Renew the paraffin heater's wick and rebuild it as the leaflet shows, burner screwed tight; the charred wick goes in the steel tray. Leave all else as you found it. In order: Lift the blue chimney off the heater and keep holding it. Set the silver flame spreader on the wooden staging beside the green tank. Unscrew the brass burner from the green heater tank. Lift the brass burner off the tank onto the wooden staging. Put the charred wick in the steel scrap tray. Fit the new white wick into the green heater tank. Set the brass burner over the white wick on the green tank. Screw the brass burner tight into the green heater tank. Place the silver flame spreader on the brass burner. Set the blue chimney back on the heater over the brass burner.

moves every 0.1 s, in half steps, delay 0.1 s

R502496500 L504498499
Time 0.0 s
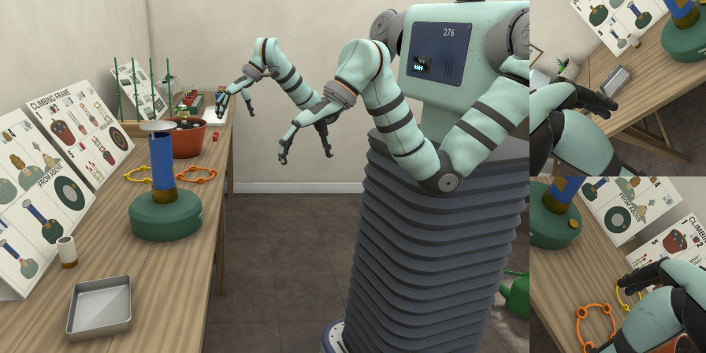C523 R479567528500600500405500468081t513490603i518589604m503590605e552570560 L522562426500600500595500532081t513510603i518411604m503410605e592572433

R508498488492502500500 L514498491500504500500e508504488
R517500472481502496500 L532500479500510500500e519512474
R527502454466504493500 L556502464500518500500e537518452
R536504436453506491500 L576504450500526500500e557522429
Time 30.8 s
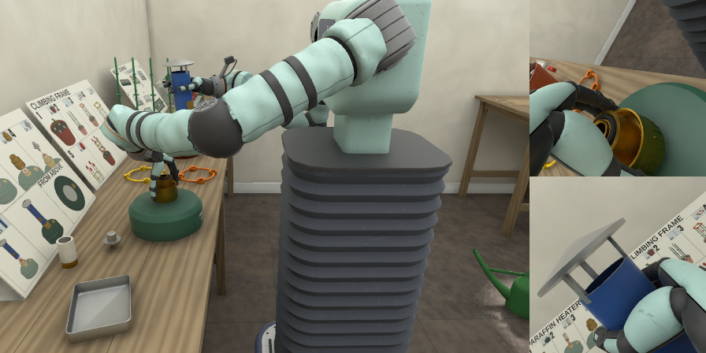C523 R440545507454504411411500546021t513522603i517565607m503546604e541581556 L440597461499600500454500411070t513502604i518419606m503420605e482539397

L502494502500562500500
L502494502498522500500
L504496499
hold
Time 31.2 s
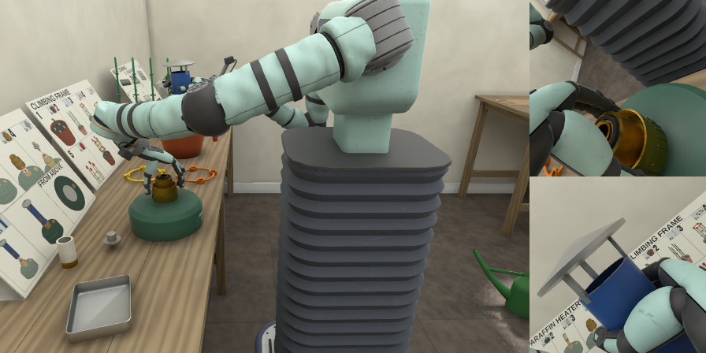C523 R440545507454504411411500546021t513522603i517565607m503546604e541581556 L440597461500600501418500443070t513502604i518419606m503420605e478536411

Lt500497500i500502500m500503500
Lt500495500i500504500m500505500
Lt500495500
Lt500495500i500504500m500505500
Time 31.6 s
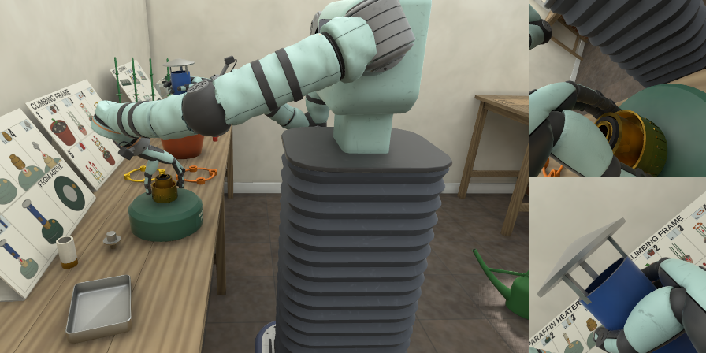C523 R440545507454504411411500546021t513522603i517565607m503546604e541581557 L440597461499600500418500443065t513499605i518421606m503422605e478536411

Lt500495500i500504500m500505500
L504498497500498500500t500495500i500504500m500505500
Lt500501500i500504500m500505500
L502496500t500501500i500499500m501500500
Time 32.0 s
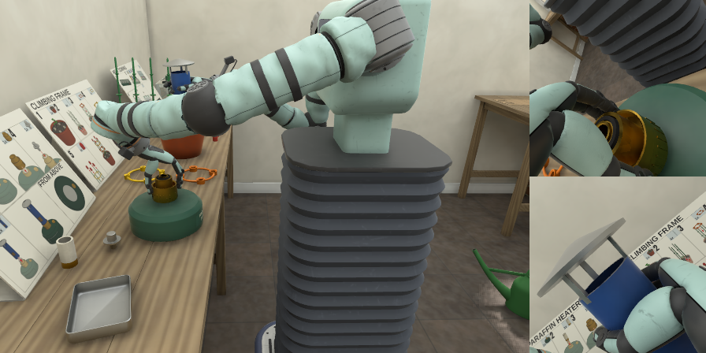C523 R440545507454504411411500546021t513522603i517565607m503546604e541581557 L440597461499600500418500443056t513495604i518426606m503427605e478536411

Lt501491500i500503500m500502500
Lt501482499i500508500m500505499
L502498500500492500500t501477498i499513499m500508499
L504498499500454500500
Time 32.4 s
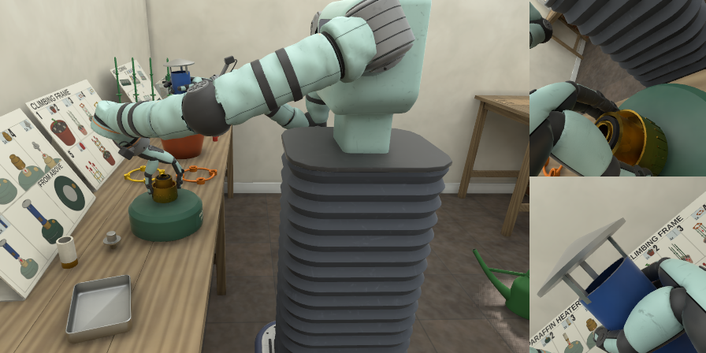C523 R440545507454504411411500546021t513522603i517565607m503546604e541581557 L440597461500600500418500442055t513494604i518427606m503427605e478536411

L504496499500414500500t501478498i499514499m500509499
L504496497500396500500t502478497
L502498498502392502500
Rt499520495 L502498498502390502500
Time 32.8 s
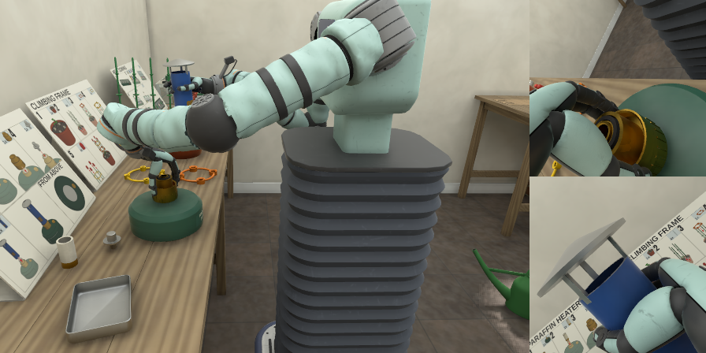C523 R440545507454504411411500546021t513522603i517565607m503546604e541581557 L440597461500600499459499409053t512494605i518428605m503428605e483539396

L502498498502390502500
L502498498500392500500
L504498499500394500500
L504498499502394502500
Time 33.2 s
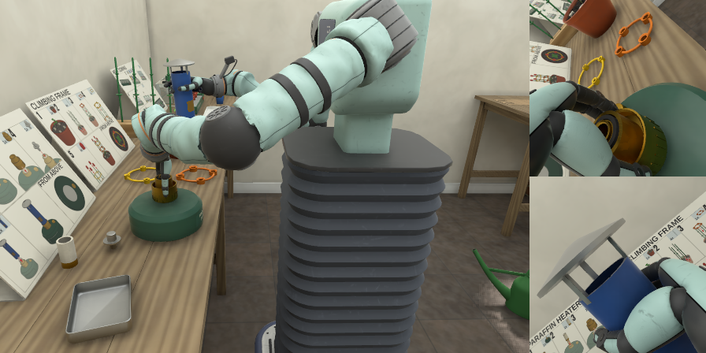C523 R440545507454504411411500546022t512521603i517565607m503546604e541581557 L440597461500600498539498408053t513492604i518427605m503427605e490540382

L502498500502392502500
L502496500500390502500
L502496498498390502500
L502498498498390502500
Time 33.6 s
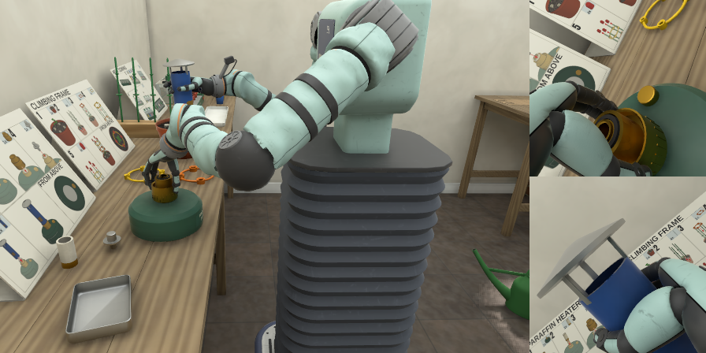C523 R440545507454504411411500546022t512521603i517565607m503546604e541581557 L440596461501600500594499465053t513492604i518427605m503427605e495551386

L502498500496390503500t499480498
L502496500496390501500
L502496498498398500500
Rt501521495 L504498497496438501500
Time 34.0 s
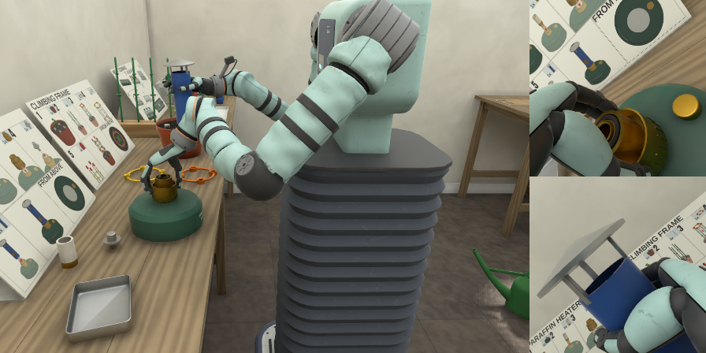C523 R440545507454504411411500546022t512521603i517565607m503546604e541581556 L440596462501600501589499545053t513493605i518427606m503428605e501565409

L504498499496478501500t500478497
hold
hold
Lt501483499i500510500m501506499
